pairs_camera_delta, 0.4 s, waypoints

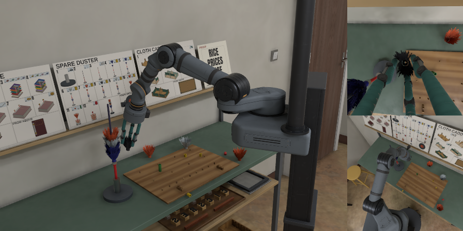R -220 123 1648, -25 81 52, 10 -52 85, 42. Base. Camera 888, -4 -94 -35

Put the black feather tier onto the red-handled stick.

position x=+30 y=-97 z=-102 rotation rx=-1.7 ry=+0.2 rz=-2.3 grip=-4 | base forward=+0 left=+0 turn_left=+0.0
